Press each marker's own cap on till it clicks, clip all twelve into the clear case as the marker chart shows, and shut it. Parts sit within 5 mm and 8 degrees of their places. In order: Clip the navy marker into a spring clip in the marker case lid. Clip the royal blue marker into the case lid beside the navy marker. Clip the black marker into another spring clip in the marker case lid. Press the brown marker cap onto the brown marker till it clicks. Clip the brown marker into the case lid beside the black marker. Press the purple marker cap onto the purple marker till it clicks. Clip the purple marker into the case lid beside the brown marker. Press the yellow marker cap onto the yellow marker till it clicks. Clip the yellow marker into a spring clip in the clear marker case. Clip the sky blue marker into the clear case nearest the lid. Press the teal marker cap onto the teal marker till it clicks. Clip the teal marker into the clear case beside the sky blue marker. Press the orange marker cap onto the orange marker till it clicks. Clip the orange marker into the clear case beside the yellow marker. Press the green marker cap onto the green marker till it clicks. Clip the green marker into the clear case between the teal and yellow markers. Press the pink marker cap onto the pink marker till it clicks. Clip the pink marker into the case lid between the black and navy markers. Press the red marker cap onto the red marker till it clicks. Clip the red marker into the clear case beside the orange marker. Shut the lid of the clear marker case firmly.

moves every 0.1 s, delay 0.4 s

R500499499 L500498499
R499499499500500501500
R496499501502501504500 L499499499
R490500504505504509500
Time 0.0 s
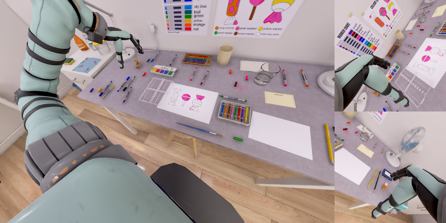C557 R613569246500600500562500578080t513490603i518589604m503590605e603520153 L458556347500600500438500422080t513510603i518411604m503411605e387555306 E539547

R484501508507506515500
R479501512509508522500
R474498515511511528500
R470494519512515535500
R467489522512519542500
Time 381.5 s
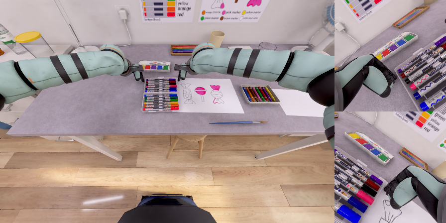C557 R515595359474597499498500600000t518537568i515540605m505537563e583536288 L470595358526597501502500400000t518463568i514459605m505463562e405540283 E500533

R499476494i499501500 L501476494i500501500
R500471491 L501472491
R500471487 L501472487
R500473483e505484495 L501473483i500501500
R500477479e507484494 L501476480
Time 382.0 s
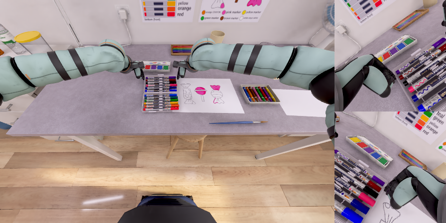C557 R514590358474597499498500600000t518537568i515540605m505537563e583534288 L471590357526597501502500400000t518463568i514459605m505463562e405538283 E500533

R500479476i499502501 L501479476e493486493
R500484474 L502484474i500501500
R500487471 L502487472
R500492470 L501492470
R500496469 L501496469
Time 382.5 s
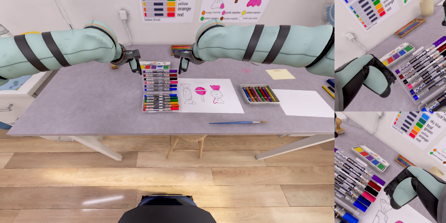C557 R514577350474597500498500600000t518537568i515539604m505537563e587525285 L471577349526597501502500400000t518463568i514460605m505463562e401531280 E500533

R500501469 L502501469
R500506471 L502506470
R501511473i500498499 L501511472
R500515474 L501515475
R500518477i500498499 L501519478
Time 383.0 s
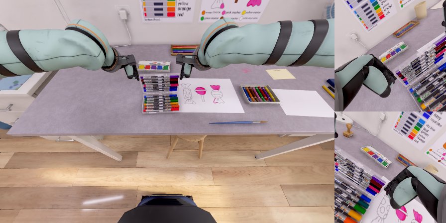C557 R514573335474597500498499600000t518537568i514542605m505537563e593520280 L471573334526597501502501400000t518463568i514460605m505463562e395525274 E500533

R500521480i500501501 L501521480
R500520485i499502501 L501520484i500499500
R500518489i500501501 L501519489
R500516493i500499500 L501516493
R500513495i500497499e498507503 L501513495i500498501
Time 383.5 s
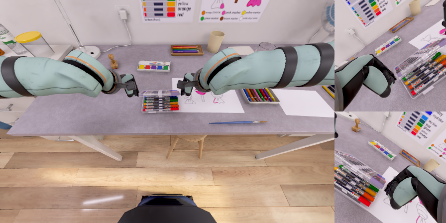C557 R514580323474597500498500600000t518537568i514540604m505537563e597521279 L472580322526597501502501400000t518463568i515461604m505463562e391527271 E500533

R500507497i500497499 L501507497i499497501
Ri500496499 Li500498501
Li500502499
hold
Li500502499
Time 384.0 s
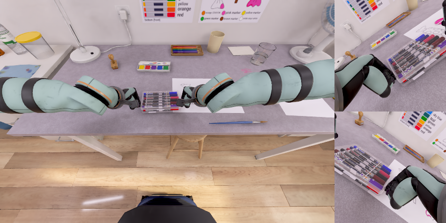C557 R515591318474597499498500600000t518537568i514541605m505537563e597527280 L472591317526597501502500400000t518463568i514459605m505463562e391533272 E500533

Li500499500
R501496499 L499496499
R504492498 L496492498
R502488498 L498488498i500503499
R496485498i500501500 L505485498i500501500
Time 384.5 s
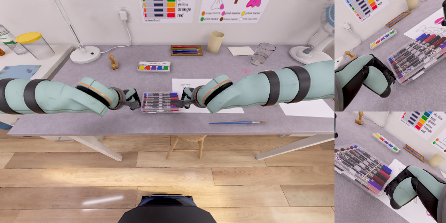C557 R515591318474597499498500600000t518537568i515538604m505537563e597527280 L472591317526597501502500400000t518463568i514459604m505463562e391533272 E500533

R488488499 L512488499
R482494499 L517494500e516496513
R485499498 L515499500i500501500
R494502499i500501500 L507502499
R499503499 L502504498
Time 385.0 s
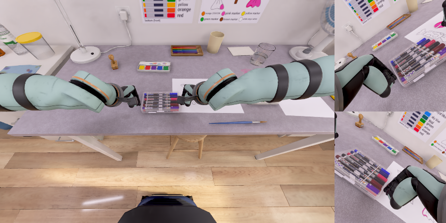C557 R514587318474597499498500600000t517537568i515538604m505537563e597525279 L473587317526597501502500400000t518463568i514460604m505463562e390531271 E500533

R500504498 L500504499
R500504499i500501500 L500504499
R500504499 L500504499
R500503499 L500504499i500499500
Ri500501500
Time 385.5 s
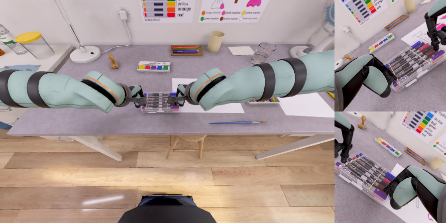C557 R509587317474597499498500600000t517537568i515537604m505537563e592524282 L478588316526597501502500400000t518463568i514460605m505463562e395530275 E500533

hold
hold
R500493499i499502501 L500493498i499496501
R500486499 L500486498i499495502
R500481499 L500482499i500498501
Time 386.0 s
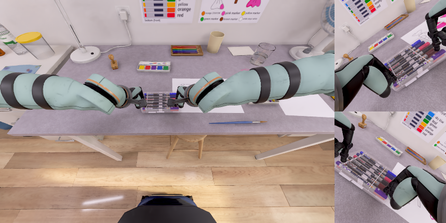C557 R509589318474597499498500600000t517537568i515537603m505537563e592526283 L477589317526597501502500400000t518463568i515462604m505463562e395531276 E500533

R503478496i500502501 L498479497
R515470486e516482485 L486470487
R528462476 L473461476
R533458470 L467457470
R531461471 L469460471
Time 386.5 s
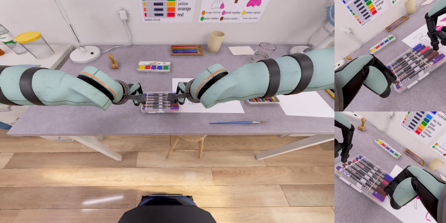C557 R509584317474597499498500600000t517537568i515539604m505537563e593523282 L477584316526597501502500400000t518463568i515460605m505463562e395529275 E500533

R519476482 L481476483
R507492494 L494492495
hold
hold
hold
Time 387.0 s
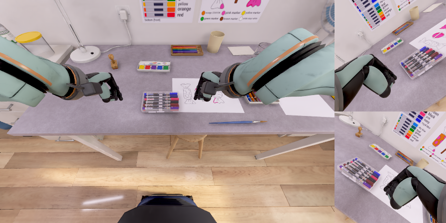C557 R523564305474596500498499600000t517537568i515540605m505537563e607513267 L463564305526596502502501400000t518463568i515460605m505463562e382519257 E500533

hold
R500497498 L500497497
hold
R501498499 L500498499
hold
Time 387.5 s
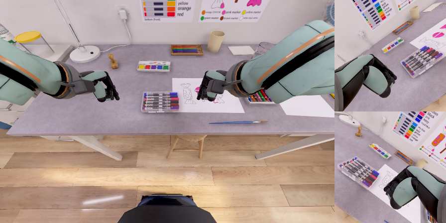C557 R524564304474597499498500600000t518537568i515540605m505537563e609512264 L462564304526597501502500400000t518463568i515460605m505463562e381518255 E500533

hold
hold
hold
hold
hold
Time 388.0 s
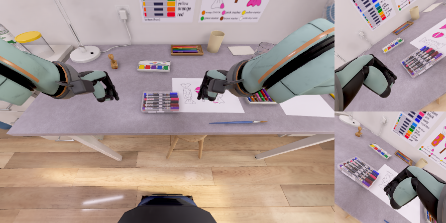C557 R524563304474597499498500600000t518537568i515540605m505537563e609511264 L462563304526597501502500400000t518463568i515460605m505463562e381518254 E500533

hold
hold
hold
hold
hold
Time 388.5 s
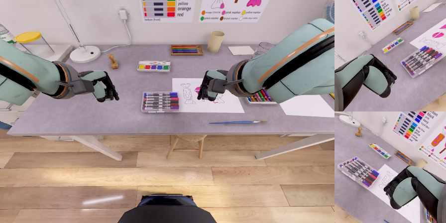C557 R524563304474597499498500600000t518537568i515540605m505537563e609511264 L462563304526597501502500400000t518463568i515460605m505463562e381518254 E500533

hold
hold
hold
hold
hold
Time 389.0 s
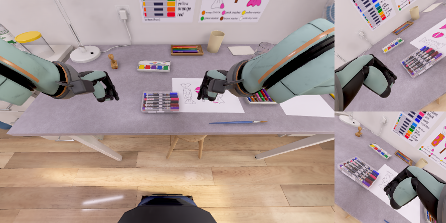C557 R524563304474597499498500600000t518537568i515540605m505537563e609511264 L462563304526597501502500400000t518463568i515460605m505463562e381518254 E500533

done
